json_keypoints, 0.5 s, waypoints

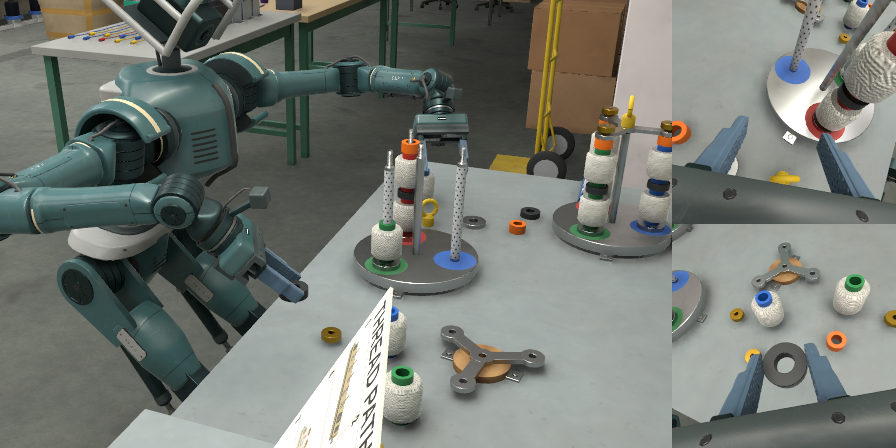R 471 -410 151, 65 34 -68, 47 -88 1, 43. L 560 180 143, 30 -68 -67, -91 -40 0, 73. Base. Camera 879 -1309 698, -32 85 -41, 93 36 0
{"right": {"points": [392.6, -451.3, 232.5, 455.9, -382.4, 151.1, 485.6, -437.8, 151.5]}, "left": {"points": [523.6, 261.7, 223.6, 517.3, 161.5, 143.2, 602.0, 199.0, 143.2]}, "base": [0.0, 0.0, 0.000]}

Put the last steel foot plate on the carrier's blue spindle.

{"right": {"points": [420.4, -309.9, 312.4, 473.1, -233.9, 231.5, 506.3, -275.2, 231.7]}, "left": {"points": [600.1, 323.2, 148.3, 573.8, 226.4, 67.9, 664.3, 246.1, 67.8]}}
